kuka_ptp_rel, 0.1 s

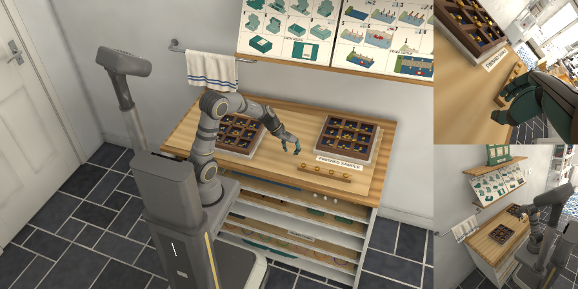R joints 21 16 -4 119 -55 43 106, 389 -254 81, -1 -3 -100, 0 -100 3, 28, tips 12 19 105, 18 59 105, 3 60 105. Torso joints 446. Base. Camera -837 -626 1341, 63 38 -68, 43 -90 -11

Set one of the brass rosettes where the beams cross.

PTP_REL {A1 1.26, A2 0.87, A3 -1.06, A4 -0.54, A5 -0.45, A6 -1.90, A7 -0.91}
GRIP(28.7)
